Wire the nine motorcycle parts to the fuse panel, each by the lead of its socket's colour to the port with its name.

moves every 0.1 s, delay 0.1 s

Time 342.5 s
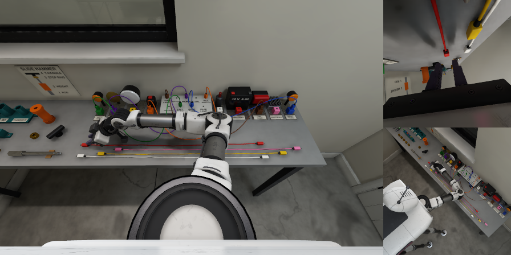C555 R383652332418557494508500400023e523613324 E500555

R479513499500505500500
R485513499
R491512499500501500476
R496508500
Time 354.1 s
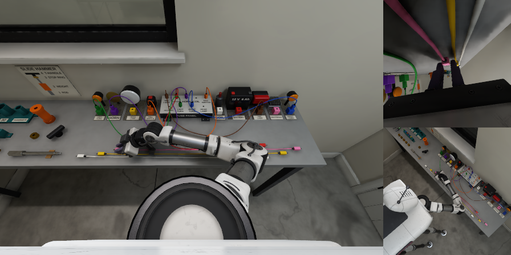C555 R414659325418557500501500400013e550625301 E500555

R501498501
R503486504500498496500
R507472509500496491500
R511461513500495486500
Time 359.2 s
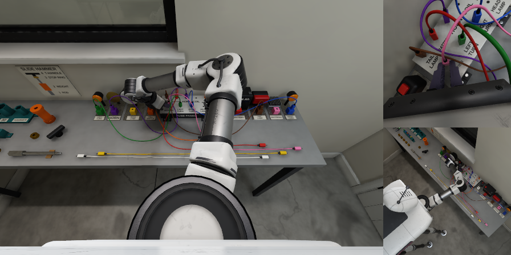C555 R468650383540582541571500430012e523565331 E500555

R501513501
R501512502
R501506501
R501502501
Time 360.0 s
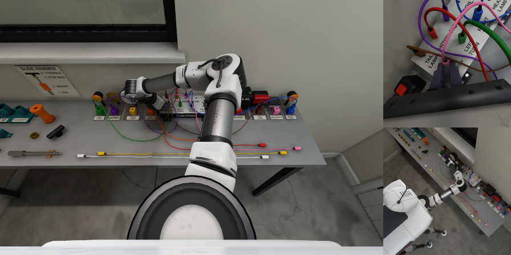C555 R468651383540582540571500430012e523566331 E500555

R500498500501500500511
hold
hold
hold
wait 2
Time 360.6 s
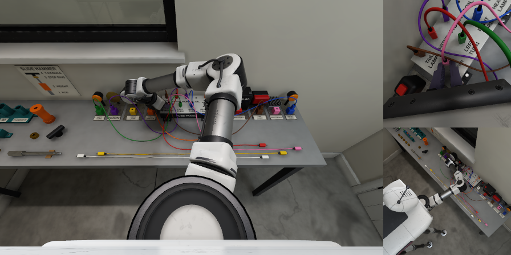C555 R468651383540582541571500430012e523566331 E500555

hold
R500498500
hold
hold
R497492497
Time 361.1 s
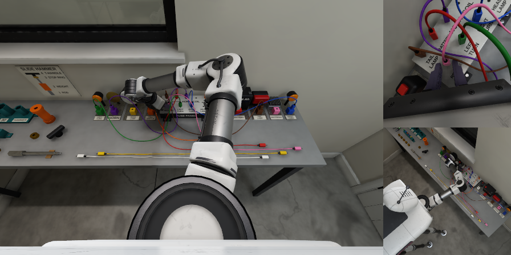C555 R468650383540582541571501430023e523565331 E500555

R492478492
R489464486499502500500
R489456482498506501500
R497458480497515504500
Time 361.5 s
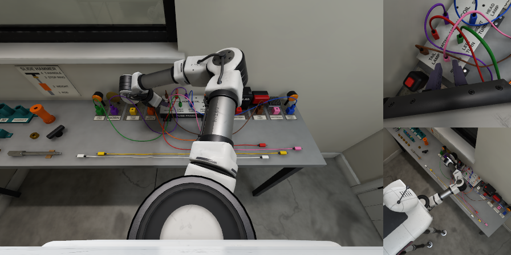C555 R465642380541582540570500429023e522560331 E500555

R510469480496527507500
R522481482495536509500
R528489485495539510500
R529494486497539510500
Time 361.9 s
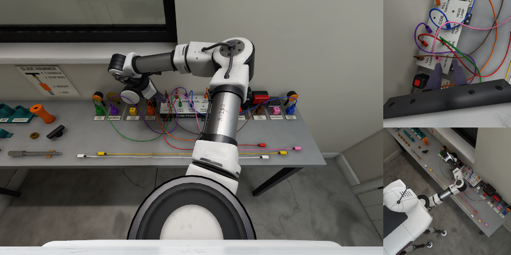C555 R468628372544588521541501409023e526555329 E500555

R529495487498538511500
R530495487500538511500e534492483
R531495488502538511500e536489479
R531495487504538510500
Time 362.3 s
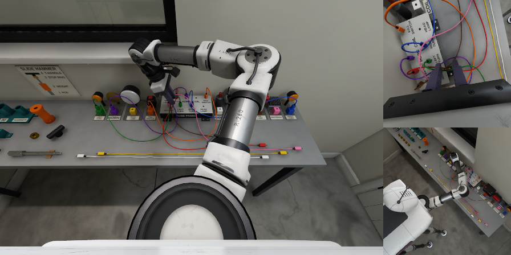C555 R481625366533594495485500401023e539555323 E500555

R531497487505538510500
R532498487506538510500e545505467
R533498486508538509500e546508462
R534499486509538508500e544506457
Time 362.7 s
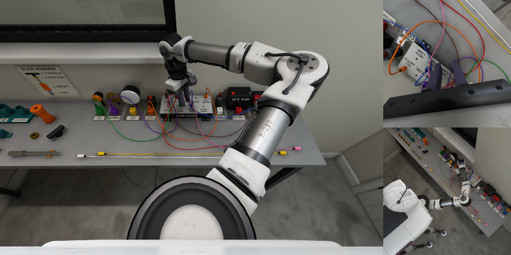C555 R494623361514598489434501425023e557554311 E500555

R535500486511538507500e540501453
R536501485512537505500e536498450
R537502484513537503500
R538504484514537502500
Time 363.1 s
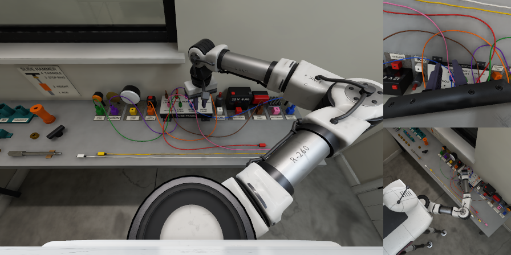C555 R509624355500600501404500471023e574556291 E500555

R539505484515537500500
R540507483515537498500
R541508482515536496500
R541510482515536493500e507496468
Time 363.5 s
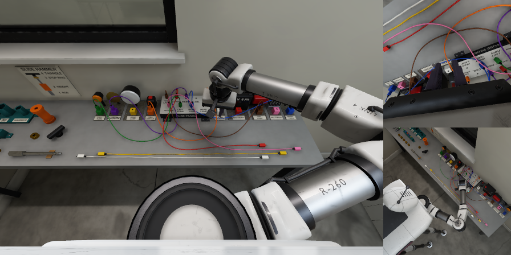C555 R525626348506597522403500526023e583553269 E500555

R542511482514536491500e503499480
R542513482513536489500e501501492
R542515482512536487500e500504504
R541519483511536484500
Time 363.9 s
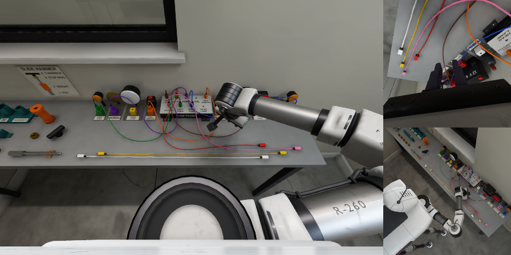C555 R543630340533589532430500571023e585552259 E500555

R540524485509536482500e496512533
R537528489507532482500e493516540
R533532493504528482500
R526533496502522484500
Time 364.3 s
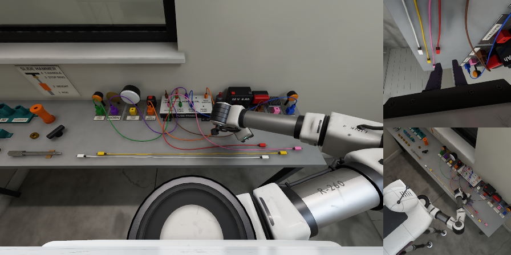C555 R560640334566573518473500596023e584557270 E500555

R519530498501517486500
R512521499500511490500
R505510499500505495500
R501503500
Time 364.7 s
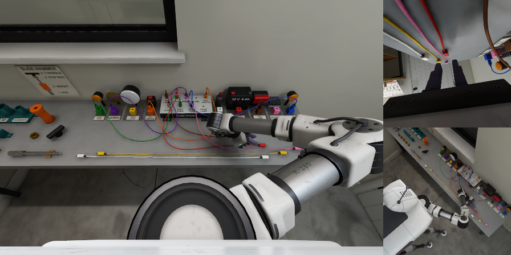C555 R569652333581558501499500600023e581569283 E500555

hold
hold
R512503500
R523507500500498501500
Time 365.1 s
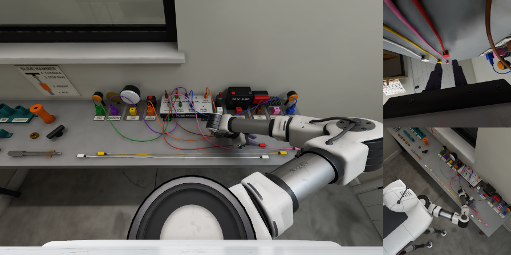C555 R570653333582557500500500600023e581570284 E500555

R526510499
R522512499500498500500
R515513500
R509513500500499500476
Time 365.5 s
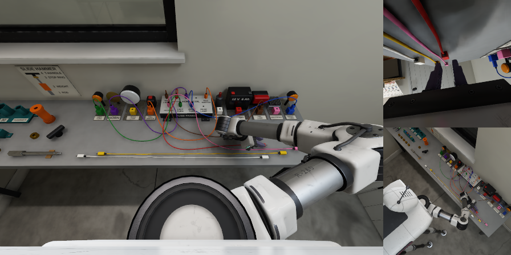C555 R579657333582557502498500600023e583569279 E500555

R504508500
hold
hold
hold
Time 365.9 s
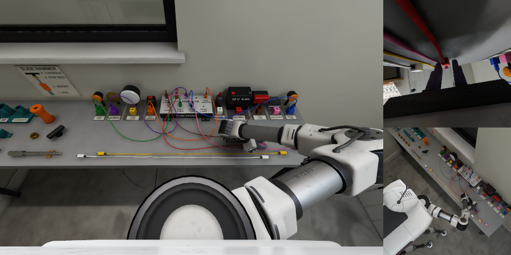C555 R582660333582557502497500600016e583571278 E500555

hold
R499498501500501501500
R497486507500504506500
R495473514500507512500
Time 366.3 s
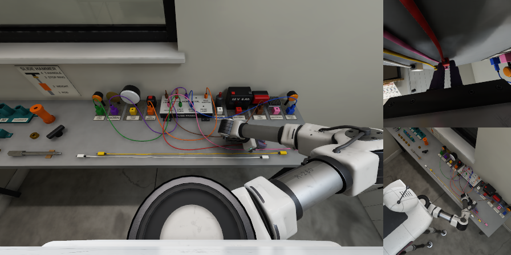C555 R581659333581559501499500600012e583571278 E500555

R493465520501512518500
R492464523502516522500
R490469525504518524500
R490476524506519525500
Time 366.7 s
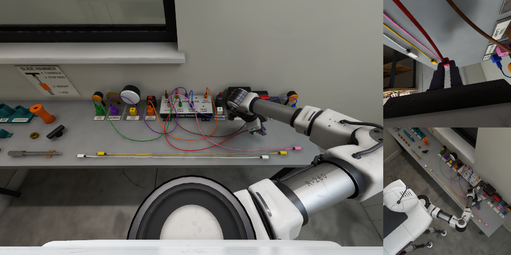C555 R578645342561579489518500598012e584565275 E500555

R490482524508520524500
R490485523510520523500
R490488523512520522500
R490490522513520521500
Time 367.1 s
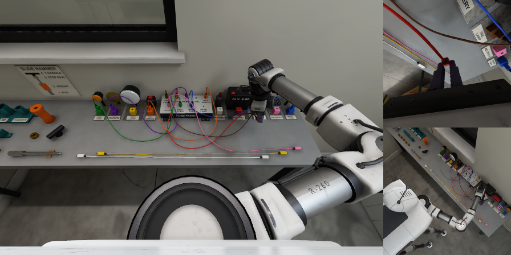C555 R574637352526596487546500589012e585569273 E500555

R490492522514521520500
R490493523516521519500
R489494523518521518500
R489493522519521516500
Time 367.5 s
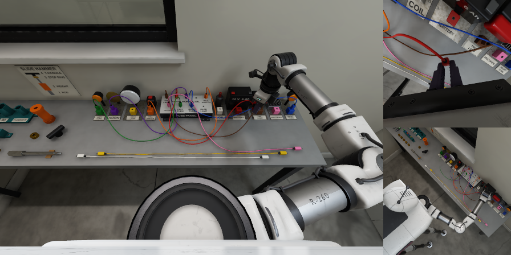C555 R569633362495600505571500570012e586577270 E500555

R489493522520521515500
R490494522520520513500
R492495518516515509500
R494496512512510505500
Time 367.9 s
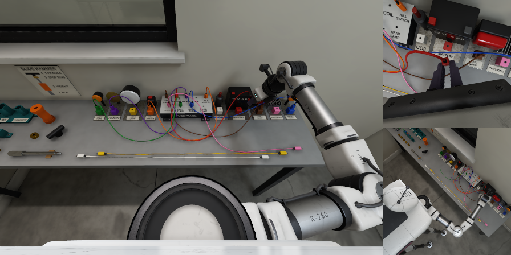C555 R565630371481591536589500545012e587587261 E500555

R494497510510508504500e495530494
R494497510509507504500e483562503
R495498510508508503500e470580512
R499501505505506502500e474557510
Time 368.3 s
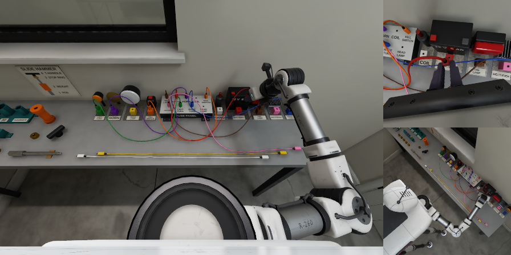C555 R562629376481584551594500535012e584603259 E500555

Re488522504
hold
hold
hold
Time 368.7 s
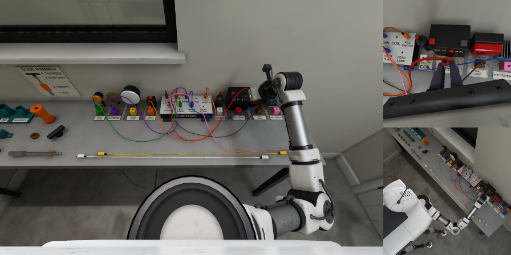C555 R562629376482582555595500531012e578618261 E500555

hold
R499501501
R498509504
R498517508
R497522510
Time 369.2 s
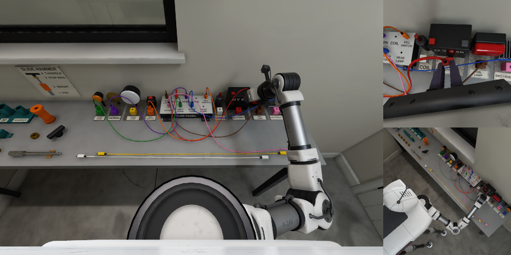C555 R562632377482582554595500531012e577618262 E500555

R497523510
R497524508
R499524505
R499522502
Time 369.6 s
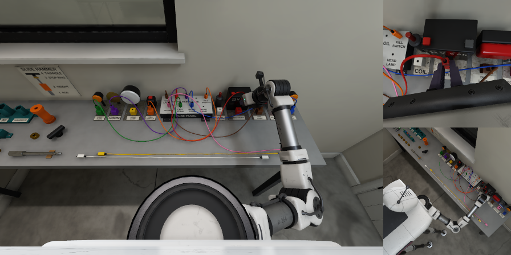C555 R561642381482582554595500531012e575622263 E500555

R500518500
R501511500
R500504500
hold
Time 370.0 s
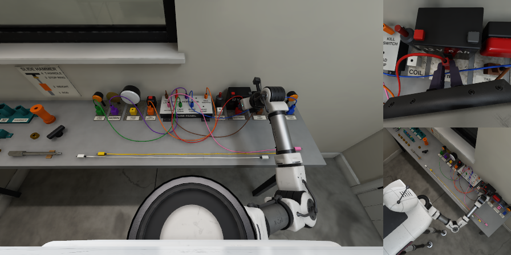C555 R561648382482582555595500531012e573626262 E500555

hold
R500504499
R499509499
R499511500
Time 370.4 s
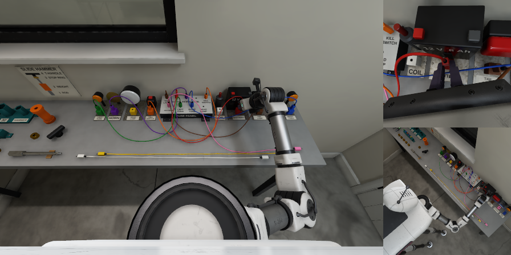C555 R560649381482582555595500531012e572626262 E500555

R500509500
R500506500
hold
hold
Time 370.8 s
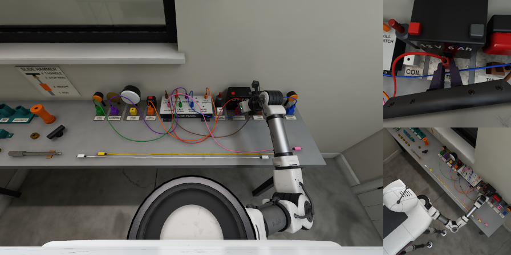C555 R560652382482581555595500531012e571628262 E500555

R500508501
R500513501
R500514501
R500513501
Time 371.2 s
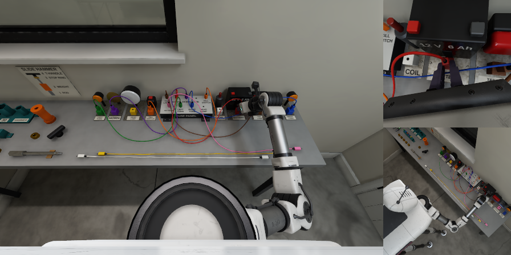C555 R561653382482581556595500531012e571629262 E500555

R500507501
R500503500
R500500500
R500498500
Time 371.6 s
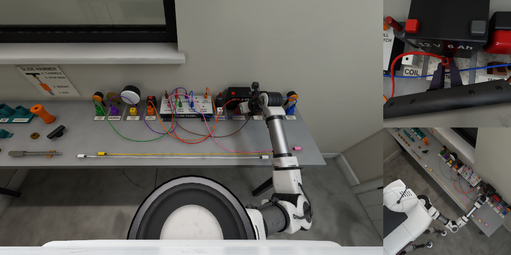C555 R560653381482581555595500531012e571629261 E500555

R500497500
hold
hold
R500497500501500500511
hold
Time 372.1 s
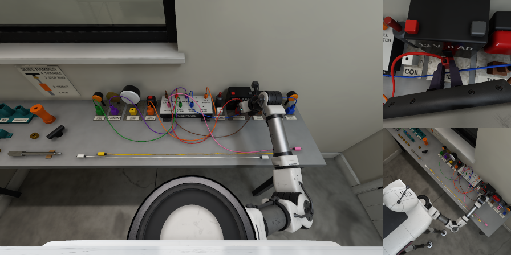C555 R560653381482582554595500531012e571628262 E500555

hold
hold
hold
hold
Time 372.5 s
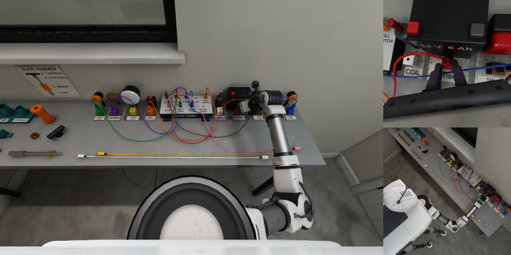C555 R560652382482582555595500531023e571628262 E500555

R501493496
R503479489
R506466482499500499500
R509459477497498499500
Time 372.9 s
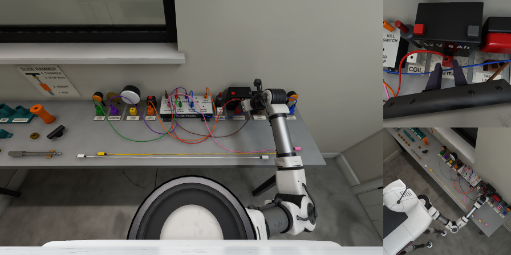C555 R561646378482582555595500531023e572627260 E500555

R514463472492493497500
R520473466484487494500
R524484464479483491500
R524494466477481488500
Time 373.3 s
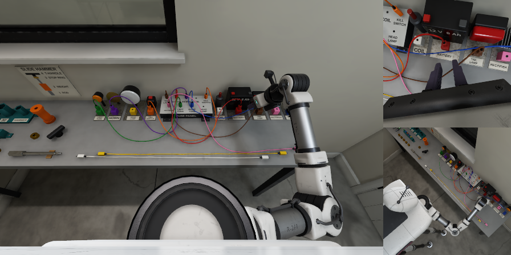C555 R568633366482590539590499543023e579615258 E500555

R524501469477480486500e514457509
R524502470478480485500e514448506
R524502470480480483500e513438500
R524501470481480482500e509436498
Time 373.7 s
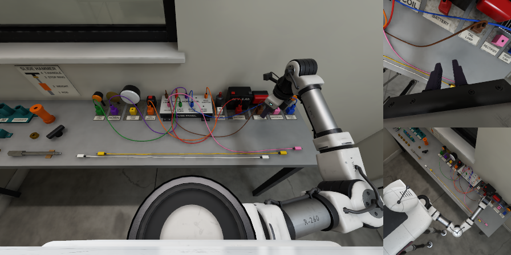C555 R578632352496600504574500568023e586596261 E500555

R523502471483481480500
R523503472485481479500e500453499
R524505473486480478500
R525507473487480478500
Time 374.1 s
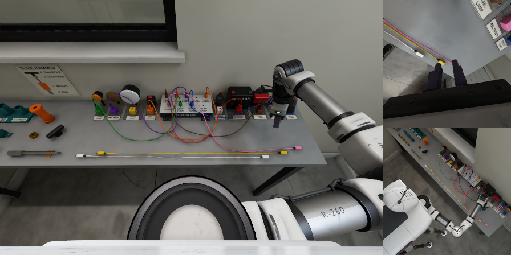C555 R589633340528595484551499586023e588572260 E500555

R524511476490480477500
R525515479492480476500
R525521483494481477500
R524528489496482479500
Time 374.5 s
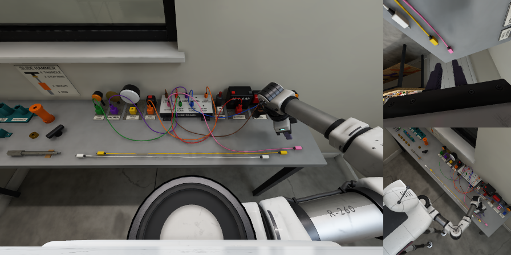C555 R599638330563576486523500597023e588563257 E500555

R522531495497484483500
R518529500499487487500
R512520501500491491500
R505509501
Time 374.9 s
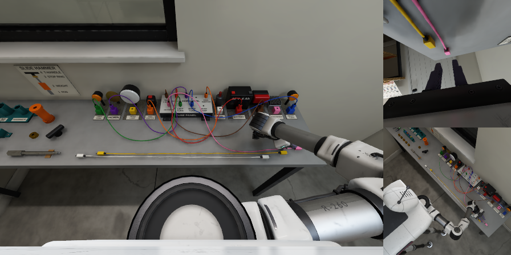C555 R608651328581559499501500600023e588566257 E500555

hold
R500500500
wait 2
R511503500
R523507500
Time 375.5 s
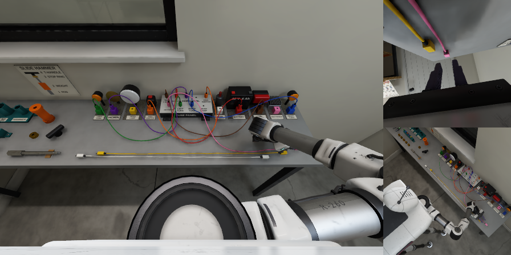C555 R609652328582558501499500600023e588567257 E500555

R525511500
R520513501
R514513500
R509512500500499500476
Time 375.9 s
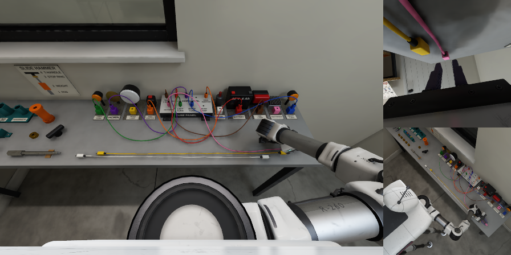C555 R618656328582558501499500600023e589570256 E500555

R504507500
hold
hold
hold
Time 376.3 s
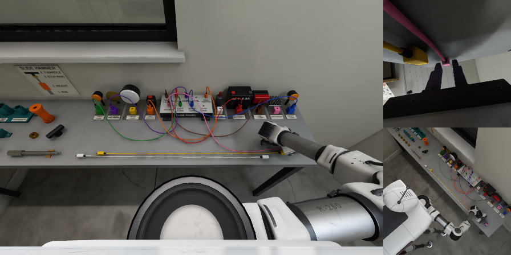C555 R620659328582558501499500600023e589572256 E500555

R500500500
R500498501500501500500
R499487507500504505500
R498474514500508511500
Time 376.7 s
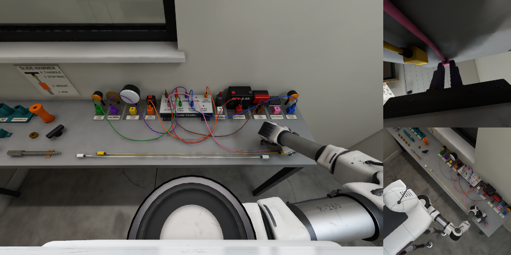C555 R620659329582558501499500600012e589572256 E500555

R498465520501512517500
R497463524503515521500
R495467526505518523500
R495475526506520524500
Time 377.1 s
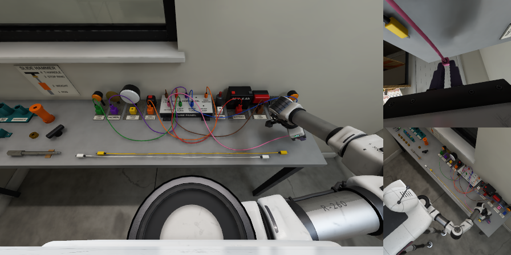C555 R619646336566575490515500599012e588566259 E500555

R495482526508520523500
R495485526510521522500
R495488525511521521500
R495490525512521520500
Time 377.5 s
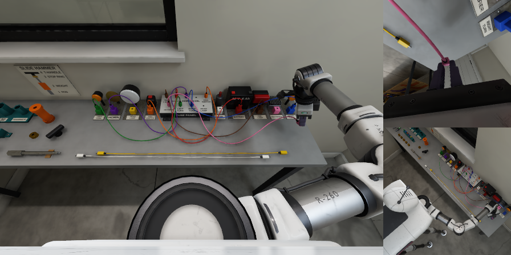C555 R617637348532593484544500590012e586568268 E500555

R495492525514521518500
R495493524515521517500
R495494524517521516500
R495495525518521514500
